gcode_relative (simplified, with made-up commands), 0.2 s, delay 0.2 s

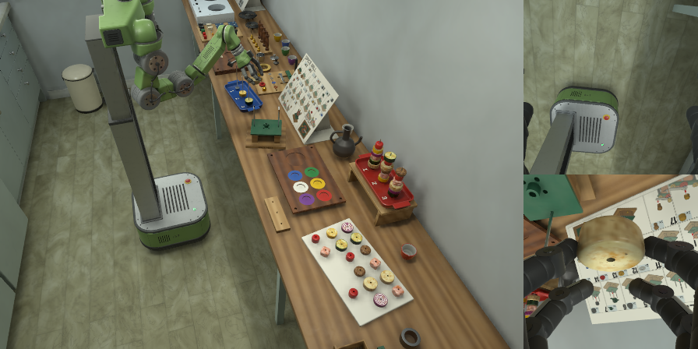R 558 -134 1120, 50 -28 -82, 49 87 0, 45, tips 18 -30 147, 18 31 147, -18 23 145, -18 -23 145. L 95 752 1007, 0 0 -100, 100 10 0, 126, tips 18 74 147, 18 -74 147, -18 -74 147, -18 74 147. Base. Camera 90 -1750 2141, 21 67 -71, 96 -29 0

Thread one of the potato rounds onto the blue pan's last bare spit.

T1 G91 G1 X0.4 Y0.1 Z-0.2 A0.0 B0.0 C0.0 S30.6
T2 G91 G1 X0.4 Y0.1 Z-0.1
M100 (base) 0.3 25.7 0.0
